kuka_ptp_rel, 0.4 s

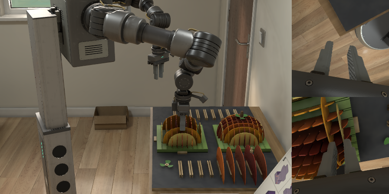R joints 79 51 -117 122 -63 -24 1, 360 -328 121, 0 0 -100, -41 -91 0, 13. L joints 89 15 -112 107 -69 -7 114, 453 115 185, 0 0 -100, -92 -40 0, 26. Torso joints 887. Base. Camera -353 -1663 888, 35 85 -39, 92 -39 -2

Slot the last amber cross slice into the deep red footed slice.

R: PTP_REL {A1 1.06, A2 0.20, A3 0.26, A4 1.13, A5 -1.10, A6 0.60, A7 1.13}
R: GRIP(13.3)
